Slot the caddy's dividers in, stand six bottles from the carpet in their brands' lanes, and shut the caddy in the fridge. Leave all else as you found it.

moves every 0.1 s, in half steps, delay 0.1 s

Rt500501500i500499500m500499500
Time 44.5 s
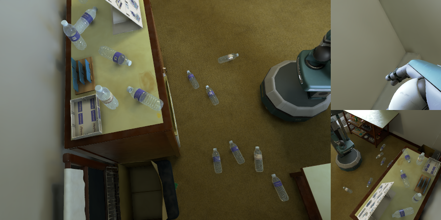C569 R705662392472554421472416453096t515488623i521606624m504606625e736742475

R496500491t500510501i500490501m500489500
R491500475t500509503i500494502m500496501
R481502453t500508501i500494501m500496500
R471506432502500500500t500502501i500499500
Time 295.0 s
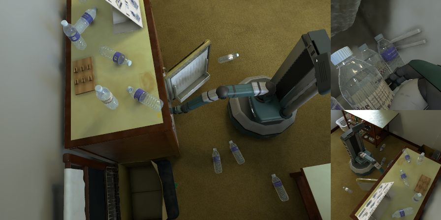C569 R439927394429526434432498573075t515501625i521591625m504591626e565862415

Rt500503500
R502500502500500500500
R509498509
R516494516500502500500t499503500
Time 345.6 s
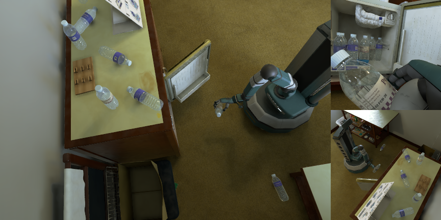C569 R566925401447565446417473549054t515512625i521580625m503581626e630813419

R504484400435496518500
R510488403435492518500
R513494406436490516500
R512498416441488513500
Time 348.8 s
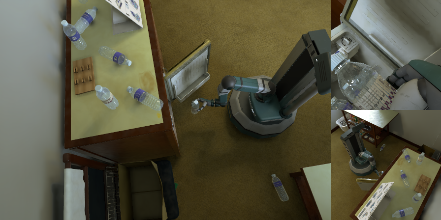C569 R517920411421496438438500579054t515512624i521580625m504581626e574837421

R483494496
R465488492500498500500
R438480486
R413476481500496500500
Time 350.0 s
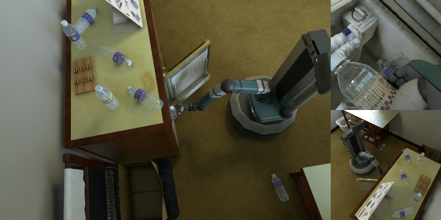C569 R467911397426496433433500574054t515512624i521580625m504581626e572841415

R452500484500498500500
R458502487
R469500492
R479500495500500500500
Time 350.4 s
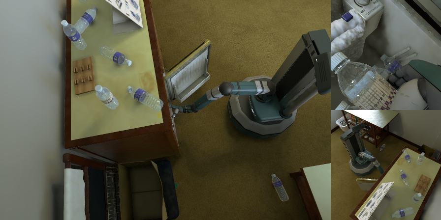C569 R458912394427496432432500573054t515512625i521580625m504581626e570847414

hold
R498498500
hold
hold
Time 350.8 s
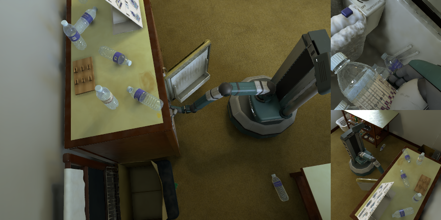C569 R457912393427496432432500573054t515512625i521580625m504581626e569848414

R500500502502500498500
R500506500503500494500
R500514500503500494500
R500522500503500496500
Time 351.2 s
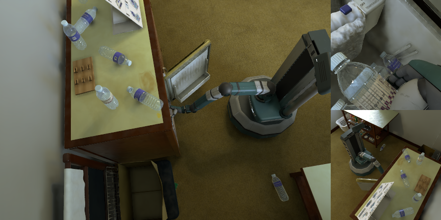C569 R457914393427500432432501573054t515512625i521580625m504581626e569848414

R500528500
R500530500t506533493
R500530500
R500530500
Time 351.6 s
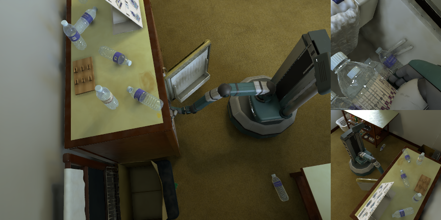C569 R457921393427501432432501573054t516511625i521580625m504581626e568853414

R500528500
R502526502
R500516502
R500512502t503533493
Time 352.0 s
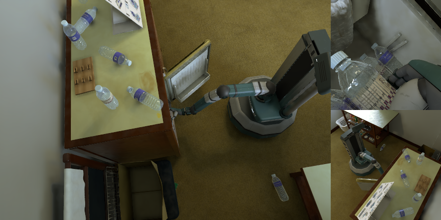C569 R457927393427501432432501573054t517511625i521580625m504581626e567858414

R500504500
hold
hold
R500500502t500517498i499488499m500494499
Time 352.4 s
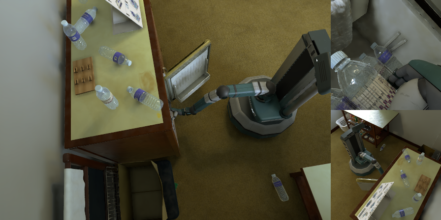C569 R457927393427501432432500573054t518511625i521580625m504581626e566859414

R498498502t499500500i499500500m500499500
R498498502t500498500i500502500m500502500
R498498502t500497500i500504500m500504500
R496498502t500492500i501510500m500511500
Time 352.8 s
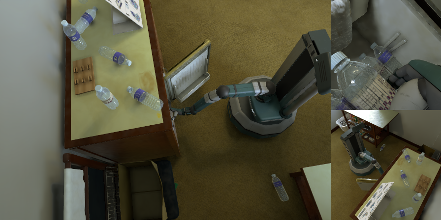C569 R457927394427501432432501573061t517507625i521583626m504583626e566858414

R496498502t499493500i501510500
R499500504500500500500t498495500i500505500m500505500
R499500504t498499500
Rt499502500i500499500
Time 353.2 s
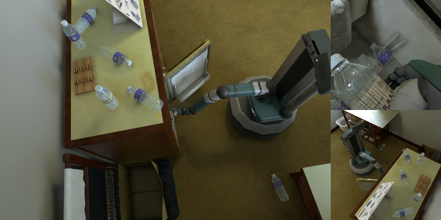C569 R456927394427501432432501573076t516500625i521591626m504591626e566859414

hold
Rt500504500
hold
Rt499504500
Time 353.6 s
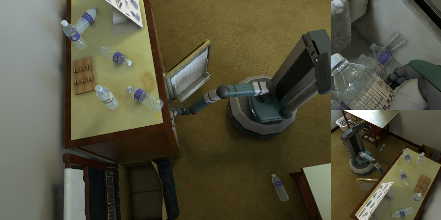C569 R456927394427501432432501573073t516502624i521590626m504591626e566859414

hold
R498500500
R498502500
hold
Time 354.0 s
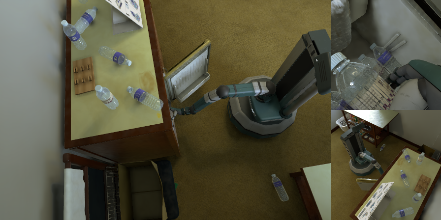C569 R456927394427501432432501573072t516503624i521590626m504591626e566859414

hold
hold
R507500505500500500500
R514498512500502500500
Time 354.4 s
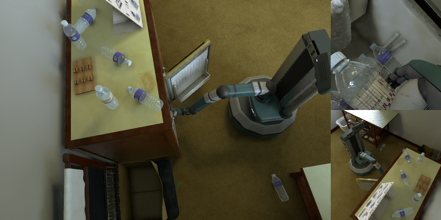C569 R456927395426501432432501574072t516503624i521590626m504591626e566859414

R525494523500504500500
R538492531500504500500t499502500
R552492532504504498500
R559496521509502491500t500500499
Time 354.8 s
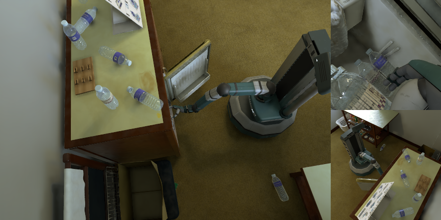C569 R464926401425502434434501576071t515505624i521590626m504591626e568852417

R562508494516498482500t500499500
R560524466523492477500m500500499
R555540439526486470500
R546552420528480468500t501499500
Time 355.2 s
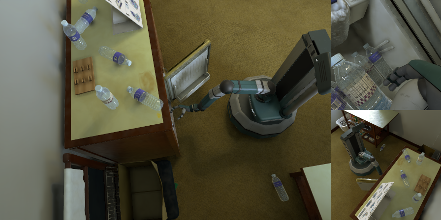C569 R477932396430525433431500572072t514504624i521590626m504590625e572842414

R535558413530478468500
R528558416530476468500
R511544428525480475500
R495532446520484481500
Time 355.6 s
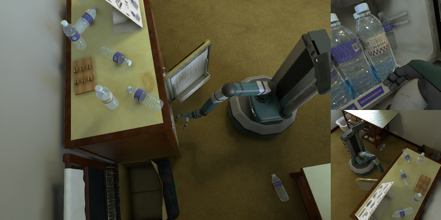C569 R483944379449552431420502561072t515503624i521590626m504591625e573840407

R482520466512490486500
R469508480505496493500
R462502489
R459498491
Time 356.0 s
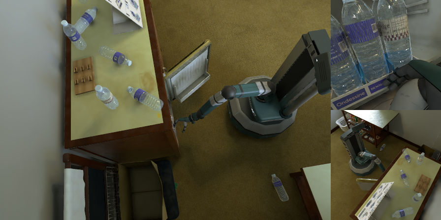C569 R479948374456560433418504557068t515503624i520583626m504590625e572844405

R452496490i501508499
R450496488i502510499
R452496488i502512499
R452496488i503513499m501502501
